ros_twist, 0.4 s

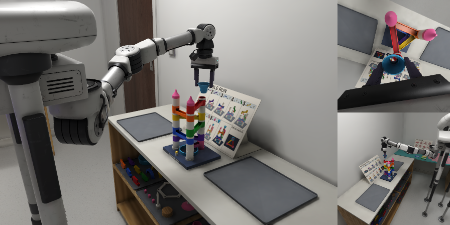R 860 200 346, 0 -1 -100, -46 89 0, 57. Base. Camera 47 -677 662, 54 76 -35, 81 -58 -2

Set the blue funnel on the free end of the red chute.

twist: {linear: {x: 0.010, y: 0.031, z: -0.010}, angular: {x: 0.00, y: 0.00, z: 0.00}}
gripper: {position: 0.052}
cmd_vel: {linear: {x: 0.000, y: 0.000}, angular: {z: 0.000}}
